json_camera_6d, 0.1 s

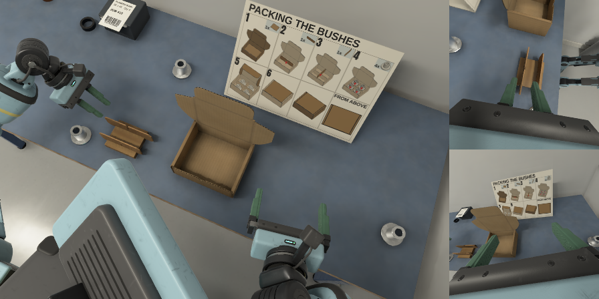R 123 102 656, 20 -61 76, 97 23 -8, 110. L -340 -116 964, 53 50 68, -41 86 -31, 30. Base. Camera 990, 0 -34 -94
{"right": {"position": [0.123, 0.102, 0.656], "rotation": [0.126, -0.757, -0.641, 0.971, 0.227, -0.076], "gripper": 0.110}, "left": {"position": [-0.340, -0.116, 0.964], "rotation": [0.740, 0.116, -0.662, -0.408, 0.861, -0.305], "gripper": 0.030}, "base": [0.000, 0.000, 0.000]}

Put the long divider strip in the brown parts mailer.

{"right": {"position": [0.124, 0.102, 0.656], "rotation": [0.126, -0.757, -0.641, 0.971, 0.227, -0.076], "gripper": 0.110}, "left": {"position": [-0.333, -0.109, 0.975], "rotation": [0.740, 0.115, -0.663, -0.407, 0.861, -0.305], "gripper": 0.030}, "base": [0.000, 0.000, 0.000]}
